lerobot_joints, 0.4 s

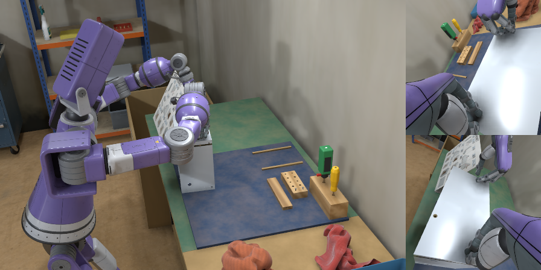R joints 102 -2 -77 74 79 -78 8, 457 168 1109, -9 -21 -97, 39 89 -23, 0, tips 14 39 124, 21 48 125, 4 50 125, -13 51 122. L joints 74 65 -39 85 -93 90 152, 475 395 1106, -16 15 -98, -73 64 22, 4, tips 10 -35 122, 24 -55 127, 2 -54 126, -12 -55 121. Torso joints 506. Base. Camera 210 -1398 1999, 14 86 -49, 98 -20 -6
{"right_j1.pos": 101.5, "right_j2.pos": -1.8, "right_j3.pos": -76.8, "right_j4.pos": 73.6, "right_j5.pos": 79.3, "right_j6.pos": -78.2, "right_j7.pos": 8.1, "right_grip.pos": 0, "right_thumb_x.pos": 14.0, "right_thumb_y.pos": 38.7, "right_thumb_z.pos": 124.3, "right_index_x.pos": 21.2, "right_index_y.pos": 48.0, "right_index_z.pos": 124.8, "right_middle_x.pos": 4.2, "right_middle_y.pos": 49.6, "right_middle_z.pos": 124.6, "right_ring_x.pos": -12.5, "right_ring_y.pos": 50.7, "right_ring_z.pos": 122.0, "left_j1.pos": 74.3, "left_j2.pos": 65.5, "left_j3.pos": -38.9, "left_j4.pos": 84.7, "left_j5.pos": -93.3, "left_j6.pos": 89.6, "left_j7.pos": 151.7, "left_grip.pos": 5, "left_thumb_x.pos": 10.5, "left_thumb_y.pos": -35.1, "left_thumb_z.pos": 121.6, "left_index_x.pos": 23.5, "left_index_y.pos": -54.5, "left_index_z.pos": 126.7, "left_middle_x.pos": 2.3, "left_middle_y.pos": -54.4, "left_middle_z.pos": 126.1, "left_ring_x.pos": -12.1, "left_ring_y.pos": -54.6, "left_ring_z.pos": 121.5, "t1.pos": 506.3, "forward.pos": 0.0, "left.pos": 0.0, "turn_left.pos": 0.0}

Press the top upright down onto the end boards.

{"right_j1.pos": 107.7, "right_j2.pos": -7.3, "right_j3.pos": -84.5, "right_j4.pos": 68.2, "right_j5.pos": 83.7, "right_j6.pos": -65.4, "right_j7.pos": 13.0, "right_grip.pos": 0, "right_thumb_x.pos": 15.0, "right_thumb_y.pos": 42.7, "right_thumb_z.pos": 122.3, "right_index_x.pos": 21.3, "right_index_y.pos": 49.3, "right_index_z.pos": 124.6, "right_middle_x.pos": 4.2, "right_middle_y.pos": 48.9, "right_middle_z.pos": 124.7, "right_ring_x.pos": -12.5, "right_ring_y.pos": 50.6, "right_ring_z.pos": 122.0, "left_j1.pos": 74.1, "left_j2.pos": 65.4, "left_j3.pos": -39.1, "left_j4.pos": 84.6, "left_j5.pos": -93.4, "left_j6.pos": 89.4, "left_j7.pos": 151.5, "left_grip.pos": 4, "left_thumb_x.pos": 13.7, "left_thumb_y.pos": -38.4, "left_thumb_z.pos": 123.5, "left_index_x.pos": 20.1, "left_index_y.pos": -59.0, "left_index_z.pos": 124.3, "left_middle_x.pos": 3.5, "left_middle_y.pos": -54.4, "left_middle_z.pos": 125.1, "left_ring_x.pos": -12.1, "left_ring_y.pos": -54.7, "left_ring_z.pos": 121.4, "t1.pos": 506.5, "forward.pos": 0.0, "left.pos": 0.1, "turn_left.pos": 0.0}
